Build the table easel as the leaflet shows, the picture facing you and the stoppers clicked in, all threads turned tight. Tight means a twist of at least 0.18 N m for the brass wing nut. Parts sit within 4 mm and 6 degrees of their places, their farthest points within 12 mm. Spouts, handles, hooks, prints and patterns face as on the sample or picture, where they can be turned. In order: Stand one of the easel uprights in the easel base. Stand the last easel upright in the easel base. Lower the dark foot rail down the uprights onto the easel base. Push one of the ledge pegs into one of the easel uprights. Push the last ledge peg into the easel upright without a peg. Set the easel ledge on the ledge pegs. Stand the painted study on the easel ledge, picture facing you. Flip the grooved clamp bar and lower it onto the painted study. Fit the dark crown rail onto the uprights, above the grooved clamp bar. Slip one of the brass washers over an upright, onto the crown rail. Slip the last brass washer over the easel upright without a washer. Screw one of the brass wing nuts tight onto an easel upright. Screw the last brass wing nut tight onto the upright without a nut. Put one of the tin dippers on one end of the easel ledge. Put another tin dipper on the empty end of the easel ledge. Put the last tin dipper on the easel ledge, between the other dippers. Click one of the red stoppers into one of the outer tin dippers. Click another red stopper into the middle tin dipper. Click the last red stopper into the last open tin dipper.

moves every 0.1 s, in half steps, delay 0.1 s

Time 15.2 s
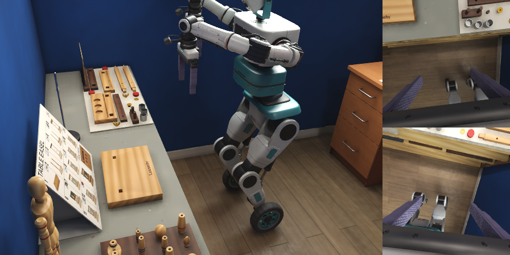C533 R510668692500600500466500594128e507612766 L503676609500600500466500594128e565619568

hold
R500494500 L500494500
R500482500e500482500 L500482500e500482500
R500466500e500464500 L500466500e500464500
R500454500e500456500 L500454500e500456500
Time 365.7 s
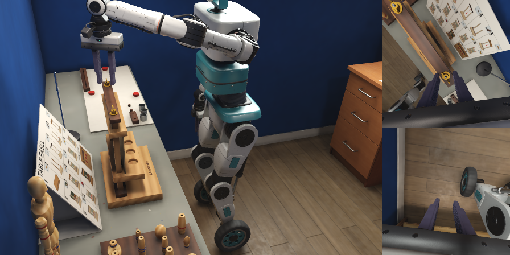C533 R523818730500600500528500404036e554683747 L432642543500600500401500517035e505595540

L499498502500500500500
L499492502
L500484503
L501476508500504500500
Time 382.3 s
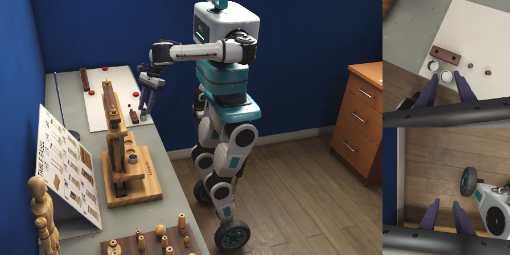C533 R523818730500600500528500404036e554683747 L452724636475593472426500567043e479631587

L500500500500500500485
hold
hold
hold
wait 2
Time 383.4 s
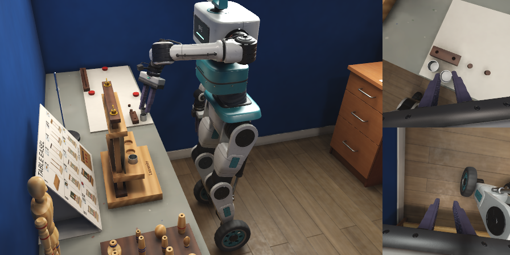C533 R523818730500600500528500404036e554683747 L452723636475593473426500567031e479630586

L499446482500506500500
L498440466500508500500
L498436446500510500500
L497434433500512500500
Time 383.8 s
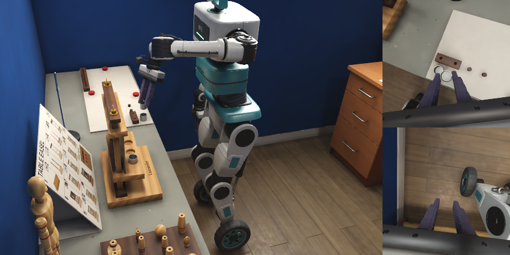C533 R523818730500600500528500404036e554683747 L452711632474593474428499570031e480622580

L497432426500514500500
L495434422498514499500
L495440419498514499500
L496450418498514499500
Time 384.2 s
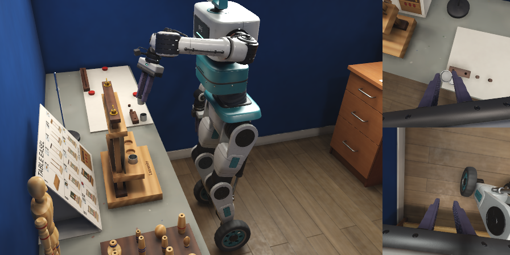C533 R523818730500600500528500404036e554683747 L451696616471593477436499577031e486612561

L495466412498514499500
L496480405500514500500
L495492399499514502500
L496500398497516500500
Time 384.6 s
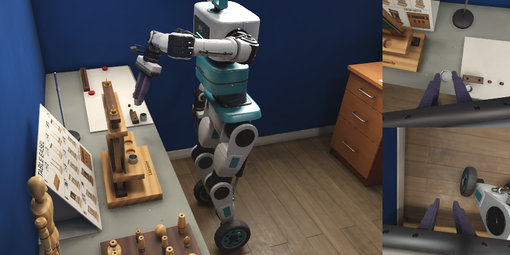C533 R523818730500600500528500404036e554683747 L450688596469593481445499584031e499607541

L495502399498516499500
L493500398500514500500e582506436
L494500396500514500500
L496500398497514500500
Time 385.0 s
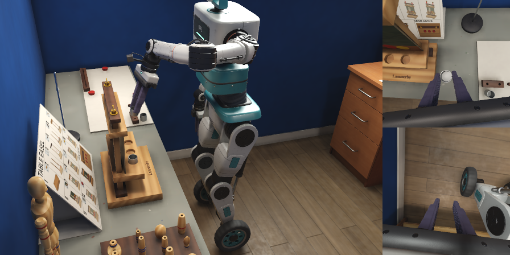C533 R523818730500600500528500404036e554683747 L449688573466593485456499590031e516609525

L496500398497514500500
L495500399498516499500
L496500408500514500500
L497502423499512502500
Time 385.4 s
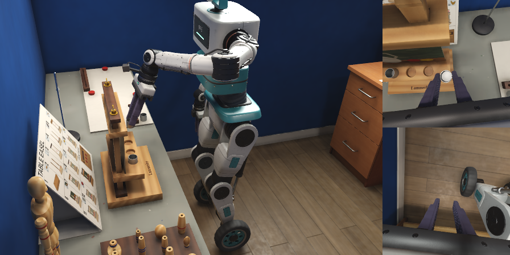C533 R523818730500600500528500404036e554683747 L449688553465593487465499594031e533614516

L498500446497508500500
L498500466498504499500
L499500484
hold
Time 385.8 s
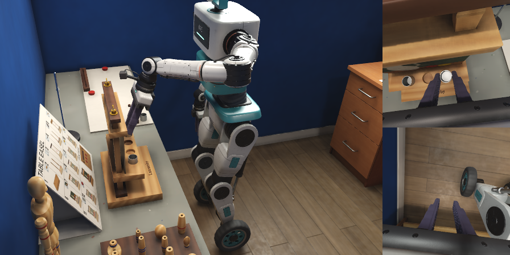C533 R523818730500600500528500404036e554683747 L448688537464593490473500596031e540616514

hold
hold
L499504502
L499512502
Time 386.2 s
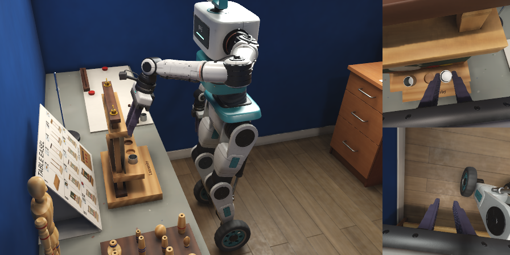C533 R523818730500600500528500404036e554683747 L448688537464593490473500596031e541616513

L498520499
L497526498e490500503
L498528499498500499500
L498526499
